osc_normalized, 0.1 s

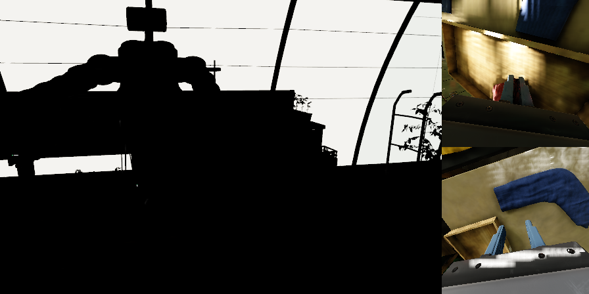R 814 -399 941, 0 0 -100, -100 4 0, 42. L 951 -68 836, 2 -55 -84, -5 84 -55, 9. Base. Camera 1862 -8 1282, -95 22 -23, 22 98 1

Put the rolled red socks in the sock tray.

[0.000, 0.000, 0.000, 0.000, 0.000, 0.000, 0.24, 0.000, 0.000, 0.000, 0.007, 0.000, -0.002, 0.56, 0.000, 0.000, 0.000]
